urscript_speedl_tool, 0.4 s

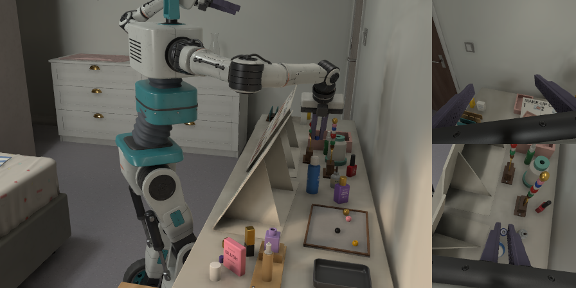R 347 451 1409, 7 89 44, 99 0 -15, 15. L 85 70 2004, 96 29 3, 7 -14 -99, 128. Base. Camera 640, 0 33 95, 100 -1 0

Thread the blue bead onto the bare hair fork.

speedl(in_tool([0.227, -0.012, 0.054, 0.12, 0.00, -0.23]), a=5) # right
rq_move(254) # right
speedl(in_tool([0.000, 0.000, 0.000, 0.00, 0.00, 0.00]), a=5) # left
rq_move(0) # left
set_base([0.000, 0.000, 0.000])
